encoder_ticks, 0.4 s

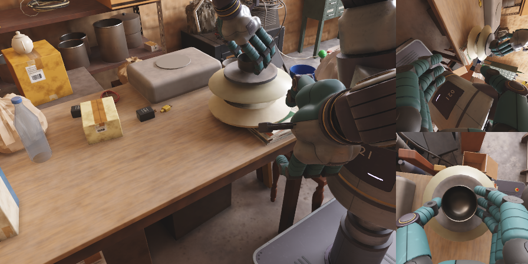R joints -11 67 -95 138 52 41 153, 78 -569 265, -51 -7 -86, -13 99 0, 103, tips 0 -73 232, 37 46 235, 0 58 234, -37 50 235. L joints 33 46 43 131 -5 34 76, 357 -91 320, -38 -67 -64, -31 -56 77, 109, tips 0 70 232, 37 -67 234, 0 -68 234, -37 -68 234. Torso joints 165. Camera 847 292 749, -41 -70 -58, -84 54 -5
1923,2809,971,3616,2643,2510,3790,103,0,-73,232,37,46,235,0,58,234,-37,50,235,2421,2574,2541,3539,1986,2435,2915,109,0,70,232,37,-67,234,0,-68,234,-37,-68,234,165

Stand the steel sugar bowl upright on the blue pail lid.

1922,2809,971,3617,2643,2510,3790,137,0,-88,232,37,78,235,0,77,235,-37,78,235,2421,2574,2541,3539,1986,2435,2915,110,0,70,232,37,-67,234,0,-68,234,-37,-68,234,165
